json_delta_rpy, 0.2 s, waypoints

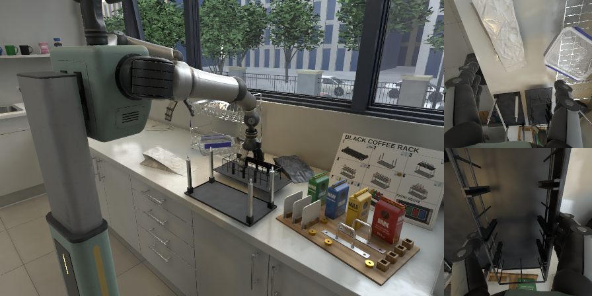R 674 -162 101, 0 0 -100, 100 -9 0, 112, tips 0 -66 145, 23 64 147, 0 64 147, -23 64 147. L 613 267 303, 0 0 -100, 96 -29 0, 126, tips 0 76 145, 23 -74 147, 0 -74 147, -23 -74 147. Base. Camera -410 -877 661, 72 60 -34, 63 -77 -2

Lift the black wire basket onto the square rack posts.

{"right": {"position": {"x": 0.2, "y": 0.7, "z": 2.7}, "grip": 0.77, "thumb": {"thumb_x": 0.0, "thumb_y": 22.2, "thumb_z": 3.0}, "index": {"index_x": 0.0, "index_y": -13.7, "index_z": 2.1}, "middle": {"middle_x": 0.0, "middle_y": -14.8, "middle_z": 2.0}, "ring": {"ring_x": 0.0, "ring_y": -14.8, "ring_z": 2.0}}, "left": {"position": {"x": -0.6, "y": -0.2, "z": 0.3}}}
